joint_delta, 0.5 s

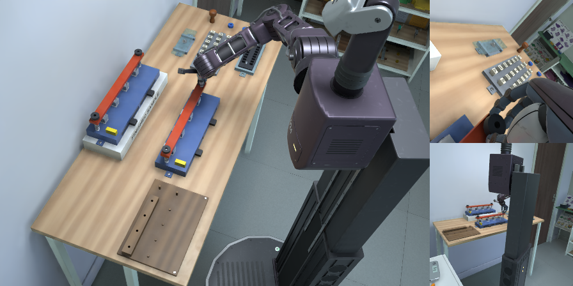R joints -3 69 -32 92 29 -77 127, 299 -512 96, 0 0 -100, -14 -99 0, 16, tips 11 25 104, 23 55 105, 2 53 104, -8 36 47, -18 35 43. Torso joints 931. Base. Camera 405 624 1284, -9 -59 -80, -100 5 8

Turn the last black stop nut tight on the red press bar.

R651503350443594456600484t511534483i494479492m503488495r500500500l501499501 B500500500
